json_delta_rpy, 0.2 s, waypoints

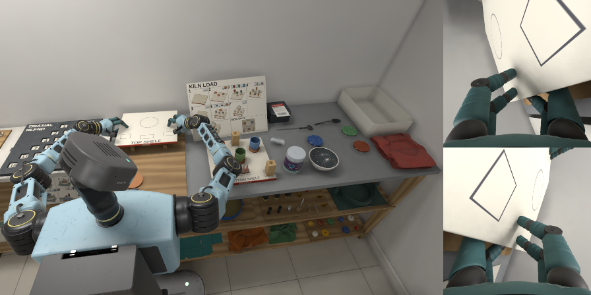R 725 -120 73, 57 65 -50, 34 36 87, 8, tips 18 -17 129, 19 7 130, -19 4 129, -19 -18 131. L 739 130 72, 58 -65 -50, -34 37 -87, 7, tips 18 15 130, 19 -8 130, -19 -6 129, -19 16 132. Base. Camera -287 -229 918, 69 -11 -72, -13 -99 2

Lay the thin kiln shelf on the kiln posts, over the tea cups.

{"right": {"position": {"x": -2.8, "y": -0.6, "z": 18.4}, "rotation": {"roll": -0.7, "pitch": 0.0, "yaw": -0.1}, "grip": 0.00, "thumb": {"thumb_x": -0.1, "thumb_y": 17.3, "thumb_z": -7.2}, "index": {"index_x": 0.0, "index_y": -30.8, "index_z": -21.2}, "middle": {"middle_x": 0.0, "middle_y": -24.4, "middle_z": -17.2}, "ring": {"ring_x": 0.0, "ring_y": 35.7, "ring_z": -21.0}}, "left": {"position": {"x": -3.0, "y": 0.4, "z": 19.6}, "rotation": {"roll": 0.6, "pitch": 0.0, "yaw": -0.2}, "grip": 0.00, "thumb": {"thumb_x": 0.0, "thumb_y": -20.2, "thumb_z": -9.7}, "index": {"index_x": 0.0, "index_y": 29.0, "index_z": -18.7}, "middle": {"middle_x": 0.0, "middle_y": 28.2, "middle_z": -18.7}, "ring": {"ring_x": 0.0, "ring_y": -35.1, "ring_z": -20.6}}, "base": {"forward": -0.1, "left": -0.1, "turn_left": 0.0}}
